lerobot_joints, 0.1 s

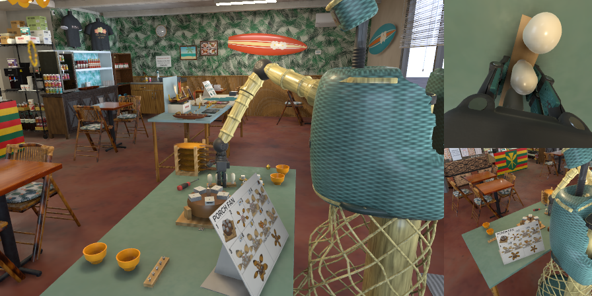R joints 116 40 13 102 -72 -31 18, 669 -425 780, 0 0 -100, 32 -95 0, 39. Torso joints 728. Base. Camera 247 1259 1491, 23 -93 -27, -97 -23 -2
{"j1.pos": 116.0, "j2.pos": 40.5, "j3.pos": 13.5, "j4.pos": 102.2, "j5.pos": -71.9, "j6.pos": -30.6, "j7.pos": 18.2, "grip.pos": 35, "t1.pos": 727.9, "forward.pos": 0.0, "left.pos": 0.0, "turn_left.pos": 0.0}

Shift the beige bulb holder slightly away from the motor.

{"j1.pos": 115.8, "j2.pos": 40.6, "j3.pos": 13.7, "j4.pos": 101.9, "j5.pos": -71.9, "j6.pos": -30.8, "j7.pos": 16.8, "grip.pos": 1, "t1.pos": 728.0, "forward.pos": 0.0, "left.pos": 0.0, "turn_left.pos": 0.0}
